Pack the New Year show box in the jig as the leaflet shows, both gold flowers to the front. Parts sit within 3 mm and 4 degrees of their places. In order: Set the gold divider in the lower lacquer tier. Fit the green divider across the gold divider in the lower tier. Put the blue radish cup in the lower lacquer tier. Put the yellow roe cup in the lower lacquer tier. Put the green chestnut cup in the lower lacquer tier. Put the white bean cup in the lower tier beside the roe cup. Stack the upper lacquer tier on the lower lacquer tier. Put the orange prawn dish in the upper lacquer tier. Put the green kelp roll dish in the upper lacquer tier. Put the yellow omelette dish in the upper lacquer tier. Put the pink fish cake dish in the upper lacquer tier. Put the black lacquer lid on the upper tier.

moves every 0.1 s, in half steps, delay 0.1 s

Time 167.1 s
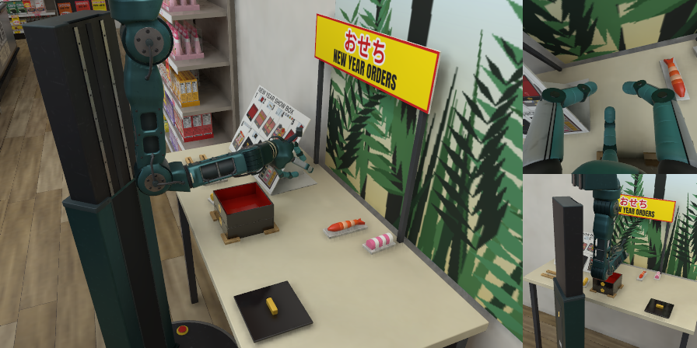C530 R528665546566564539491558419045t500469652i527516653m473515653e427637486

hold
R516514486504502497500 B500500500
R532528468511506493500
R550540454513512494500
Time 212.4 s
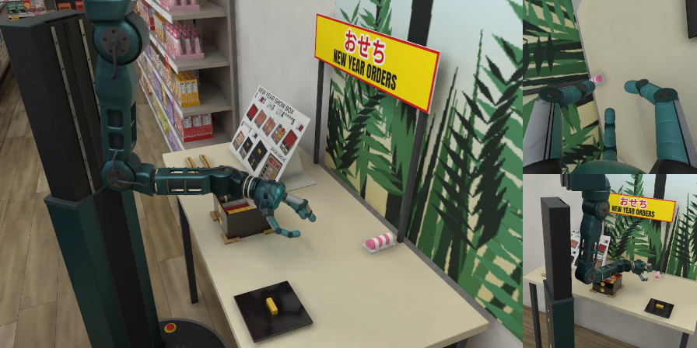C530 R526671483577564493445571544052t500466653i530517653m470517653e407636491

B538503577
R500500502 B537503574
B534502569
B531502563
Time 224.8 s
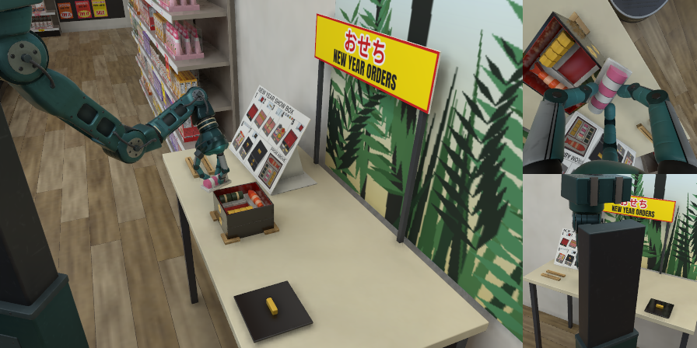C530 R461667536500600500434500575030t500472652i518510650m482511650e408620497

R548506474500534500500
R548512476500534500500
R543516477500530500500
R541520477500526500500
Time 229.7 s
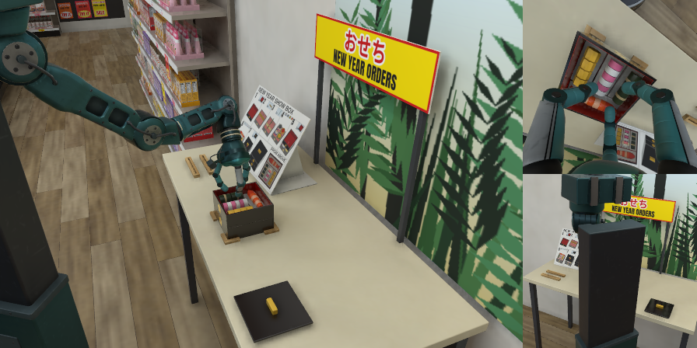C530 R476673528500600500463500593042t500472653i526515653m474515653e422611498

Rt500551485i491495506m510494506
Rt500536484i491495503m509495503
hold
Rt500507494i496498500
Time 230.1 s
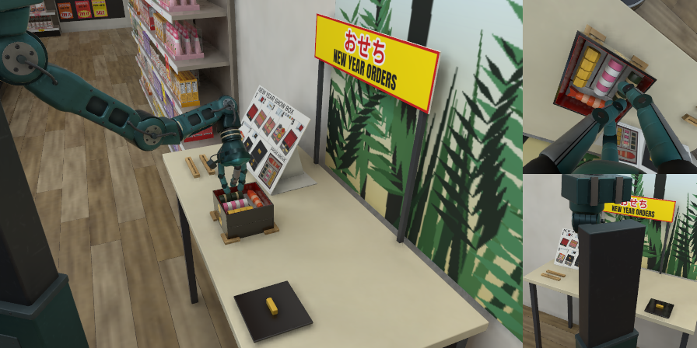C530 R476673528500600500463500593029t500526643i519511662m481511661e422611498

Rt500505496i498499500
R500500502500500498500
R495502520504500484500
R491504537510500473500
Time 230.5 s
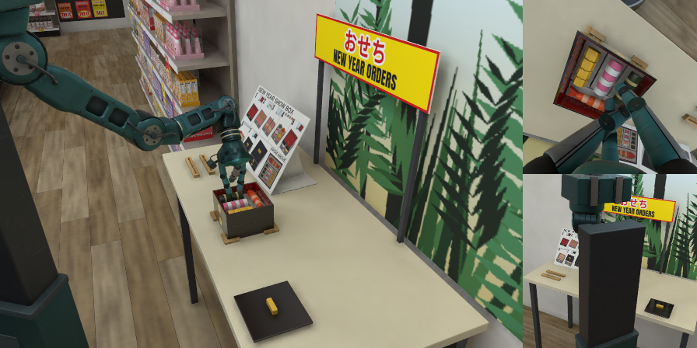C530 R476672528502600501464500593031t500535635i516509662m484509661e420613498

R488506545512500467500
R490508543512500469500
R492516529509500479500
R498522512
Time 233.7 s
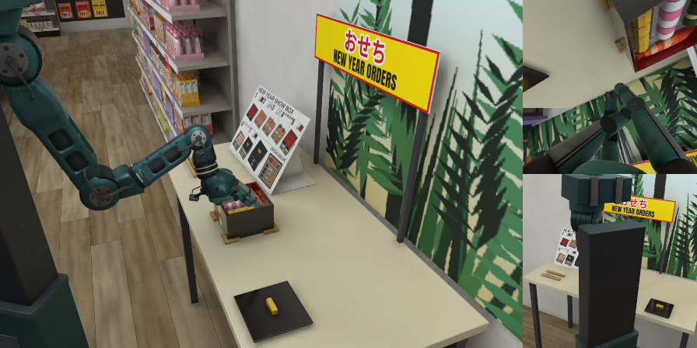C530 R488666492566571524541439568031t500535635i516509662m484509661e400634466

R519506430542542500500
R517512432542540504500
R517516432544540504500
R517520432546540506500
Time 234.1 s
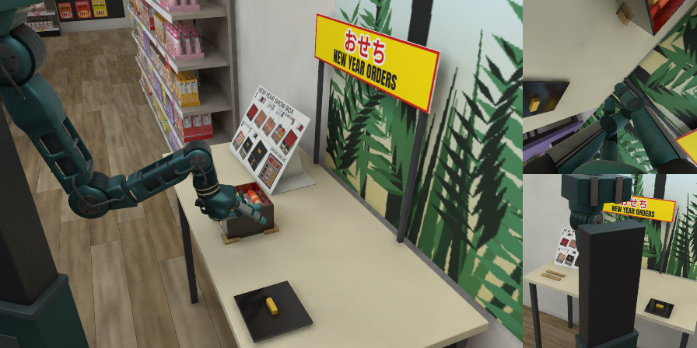C530 R492668477573564524558424530031t500535635i516509662m484509661e397635459

R519524432545538510500
R519530432545538512500
R519534430545538514500
R520536426546536516500
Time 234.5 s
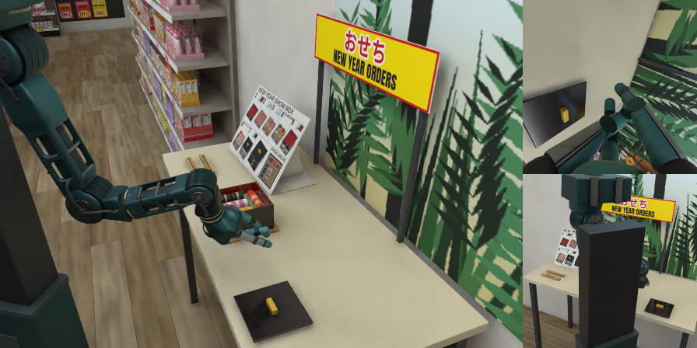C530 R496674462575562524566426485031t500535635i516509662m484509661e399635454

R522538424546534516500
R523540420544532518500
R523540420540530519500
R520536426534526517500
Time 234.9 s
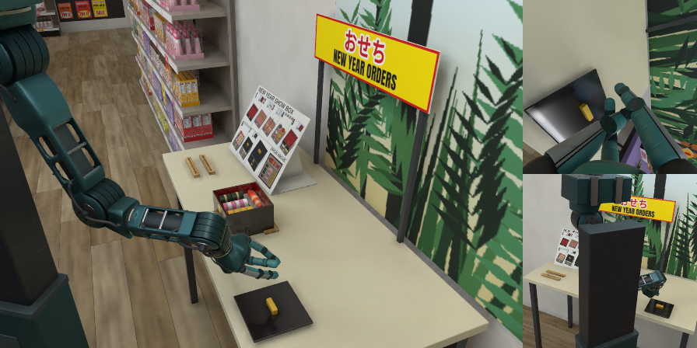C530 R501682445573563526565447446031t500535635i516509662m484509661e408631445

R516532440527520512500
R509520465513510508500
hold
R498502502500500500500
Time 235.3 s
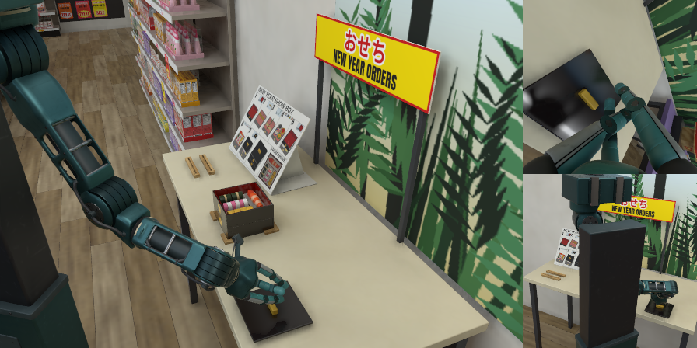C530 R505687434571564528562462431031t500535635i516509662m484509661e417625435

hold
hold
Rt500499501
Rt500484512i509505501m491505502
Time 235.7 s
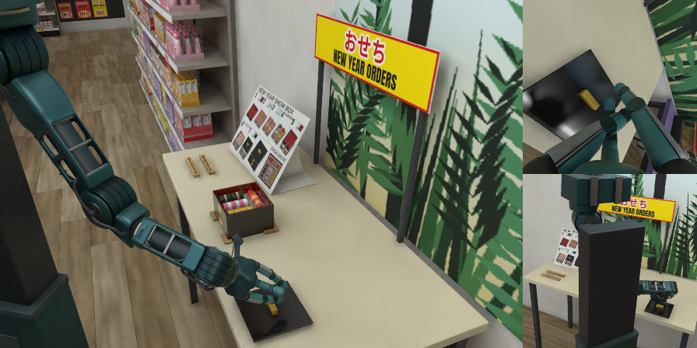C530 R504687434572564528561462431031t500535635i516509662m484509661e417625435

Rt500453525i528516501m472516501
Rt500422525i541524497m456525496
Rt500402508i546527492m457525493
Rt500429497i533519491m464521490
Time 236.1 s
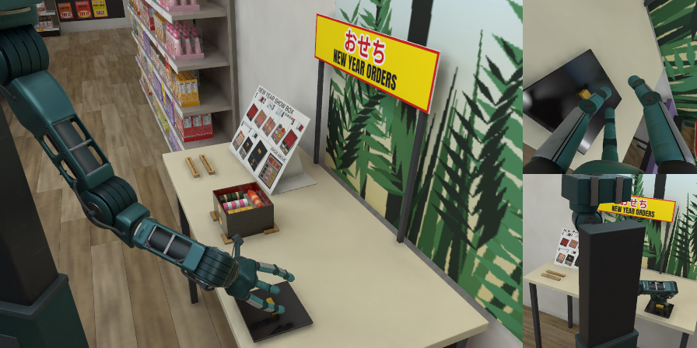C530 R504687434571564528561462431067t500478662i544525662m455526662e417625435

Rt500461492i522513491m479512492
Rt500482493
hold
Rt500497497i500500499m501500499
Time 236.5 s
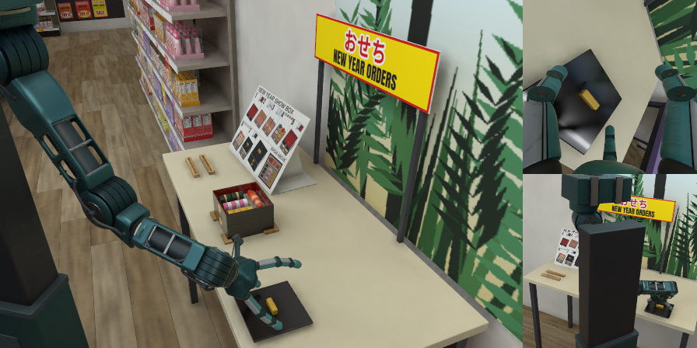C530 R504687434571564528561462431147t500420654i571541653m428542653e417625435

Rt500506499i494496500m507496499
Rt500513500i489494500m510495500
Rt500512500i490494500m509495500
Rt500509500i491495500m510494500
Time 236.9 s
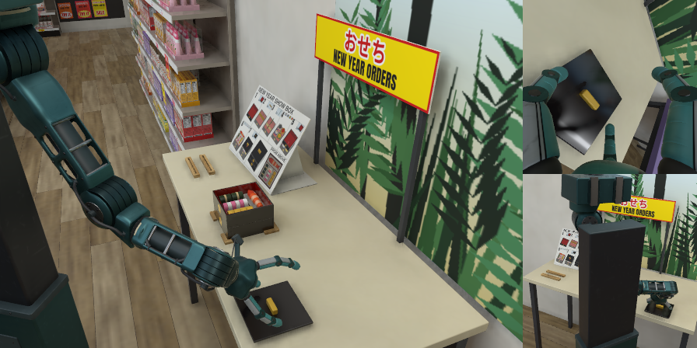C530 R504687434571564528561462431131t500426653i564537653m436537653e417625435

Rt500505500i490494500m509495500
Rt500504500i490494500m509495500
Rt500505500i490494500m509495500
Rt500507500i490494500m509495500
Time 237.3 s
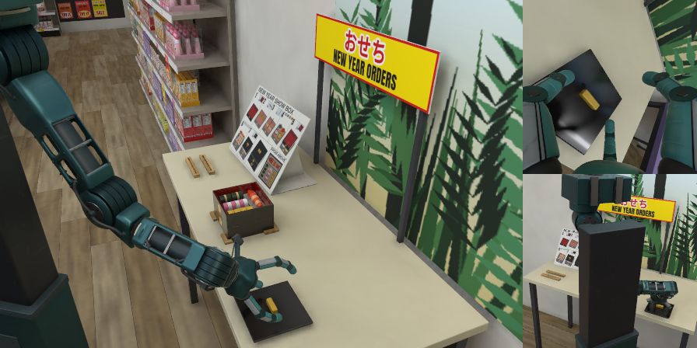C530 R504687434571564528561462431107t500435653i551530653m447530653e417625435

Rt500508500i490494500m510494500
Rt500508500i490494500m510494500
Rt500508500i490494500m510494500
Rt500508500i496497500m509495500
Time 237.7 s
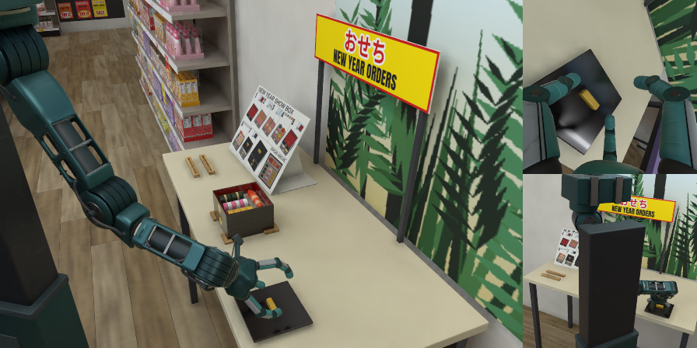C530 R504687434571564528561462431086t500443653i541524653m457525653e417625435

Rt500508500i495497500m505497500
Rt500510500m504498500
Rt500502499i496498499m504498499
Rt500509498i486492496m514492496
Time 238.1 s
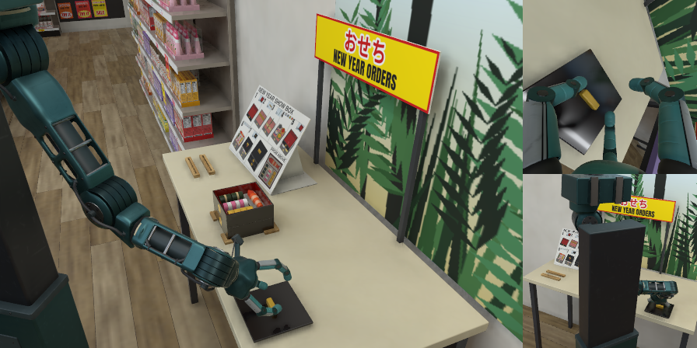C530 R504687434571564528561462431068t500454653i535520653m465520653e417625435

Rt500504500i499500500m501500500
hold
Rt500501501
R500502500t500501500
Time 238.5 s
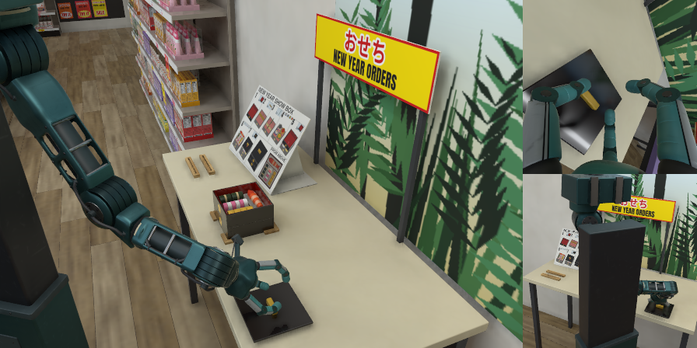C530 R504687434571564528561462431061t500458652i533519652m467519652e417625435

R498516502
R498532502
R498536502
R500530500
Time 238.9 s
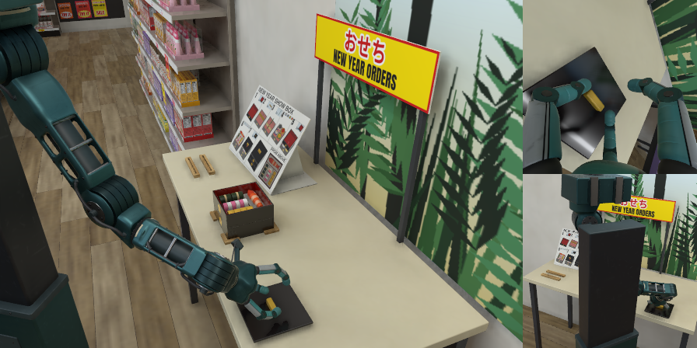C530 R504692435572564528561462431063t500459652i534520653m466520653e419624434

R500516500
hold
hold
Rt500505500i495497500m505497500
Rt500511500i490494500m510494500
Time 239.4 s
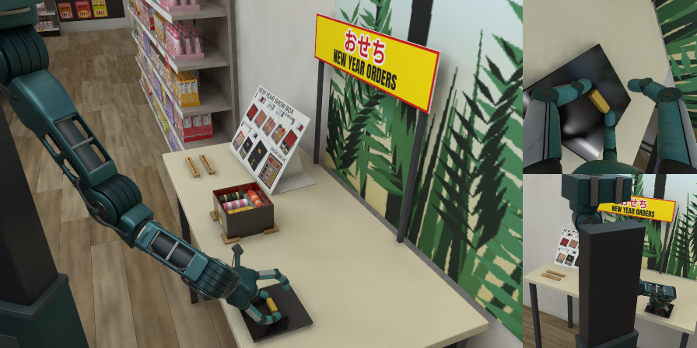C530 R504695435572564528561462431063t500459652i534520653m466520653e421622433

Rt500511500m510494500
Rt500501500i498499499m503499499
Rt500503498i495497497m508496496
Rt500510496i488493494m515491493
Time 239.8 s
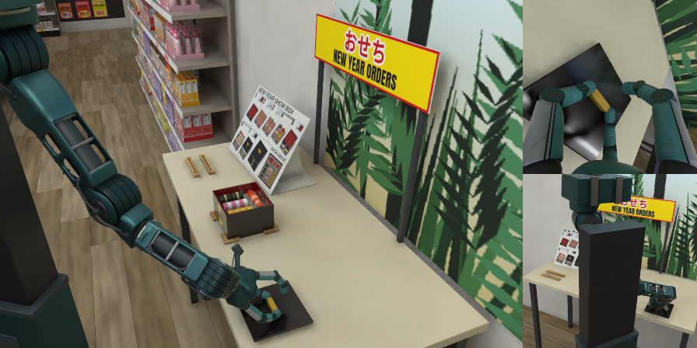C530 R504695435572564528561462431048t500466653i526515652m471517653e420622433

Rt500514494i484491492m519489491
R500500500i488493494m517490492
R500490500t500517495i491495497m520488492
R500470500
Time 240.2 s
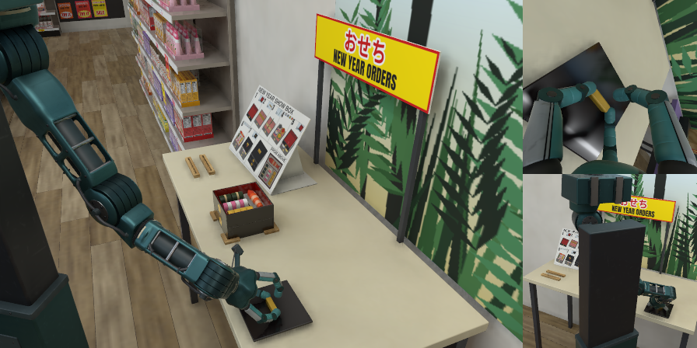C530 R504695435571564528562462431034t500467651i512507645m473515651e421622433

R496458514
R491454539
R484454562
R482450576
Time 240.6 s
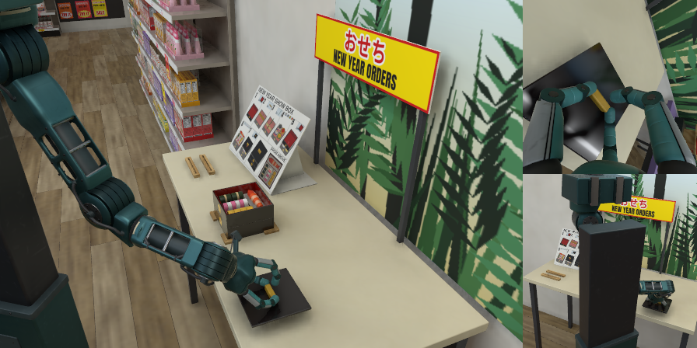C530 R502685442571564528562462431031t500468652i508504644m473516652e412628440

R483446584500500500500
R483444584
R483446584
R481450586
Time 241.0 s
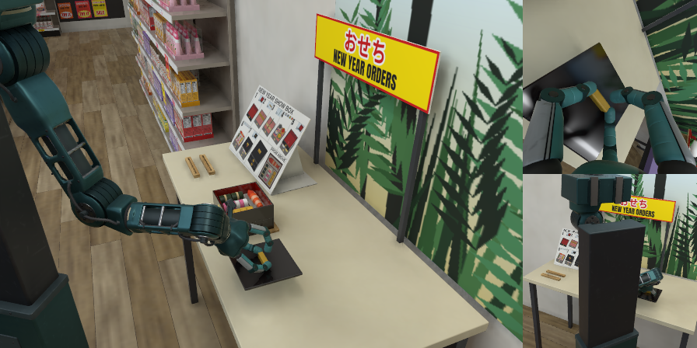C530 R498675458571565527562462431031t500468652i508504644m473516652e406632447

R480456588
R480466592
R479478596
R479488598
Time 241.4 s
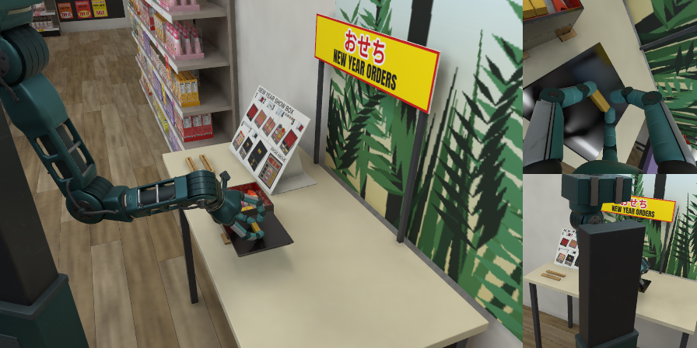C530 R494667478571565527562462431031t500468652i508504644m473516652e399635453

R479496598
R479498598
R477498598
R477498598
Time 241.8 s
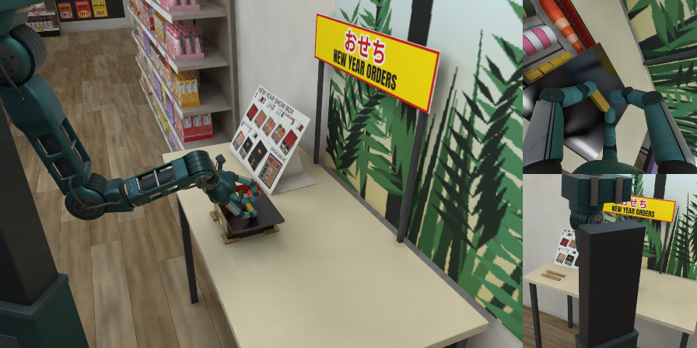C530 R489666499571565527561462431031t500468652i508504644m473516652e396636458

R477498598
R477498598
R481506584
R485516565
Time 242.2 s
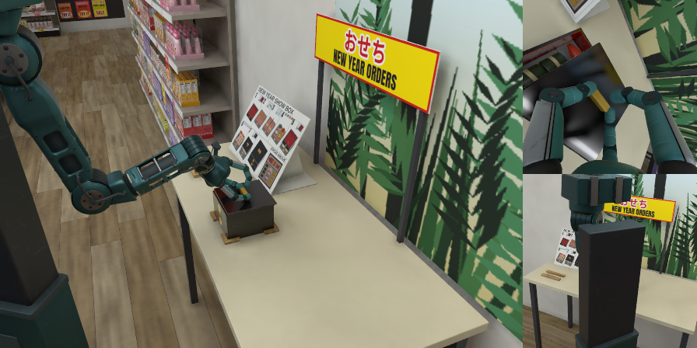C530 R484667521571565528561462431031t500468652i508504644m473516652e395635464

R491516539500498498500
R494508515
Rt500517494i501500500m520487491
Rm520487492
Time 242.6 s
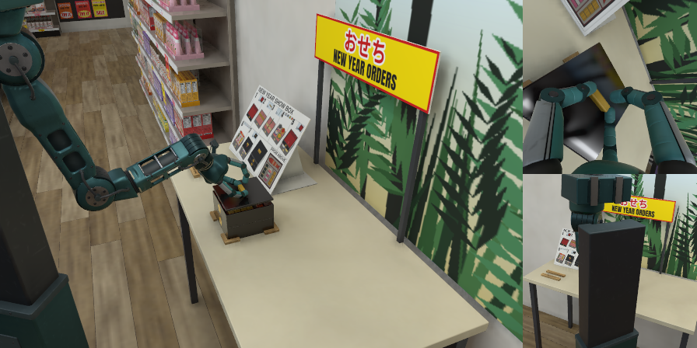C530 R482669528572564528561461431031t500468652i508504644m473516652e396635466

Rm519487492
Rm520487491
R500500500m520487491
R500502498500500502500m520487491
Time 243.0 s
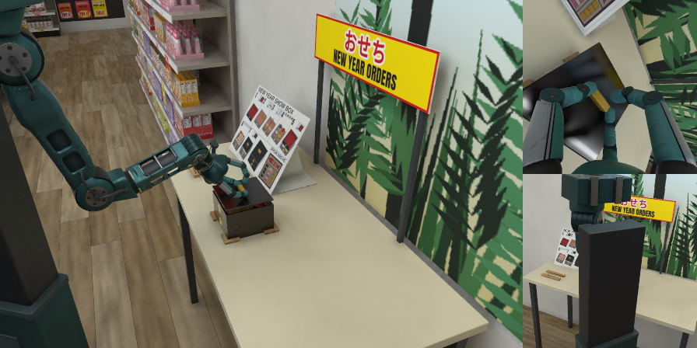C530 R482669528572564528562461432032t500468652i508505645m473516652e396635466

R502506498m520487491
R502508498m520487491
R500508498m520487491
R498508500m520487491
